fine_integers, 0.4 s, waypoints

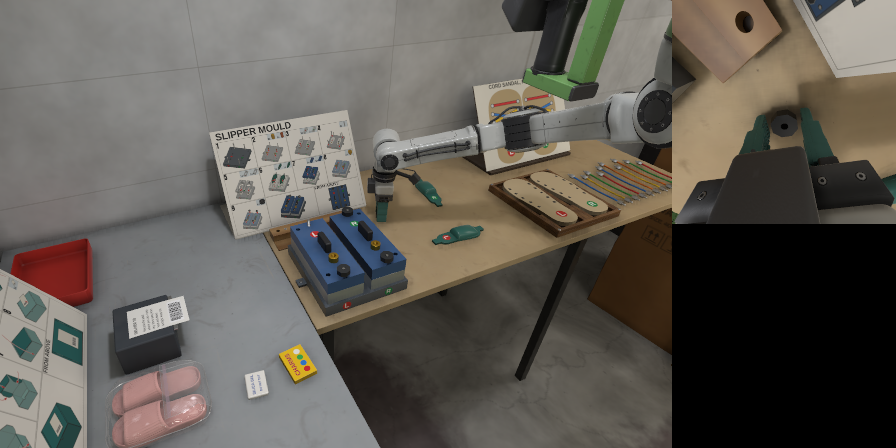R 879 214 -12, 0 0 -100, 91 -40 0, 40. Base. Camera -56 762 717, 75 -32 -58, -39 -92 1
87914,21434,-1245,-26312,-17154,-20,3971,0,0,0

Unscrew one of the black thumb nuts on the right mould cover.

87736,21826,4112,-29066,-11910,-29,3971,-4,-1,0
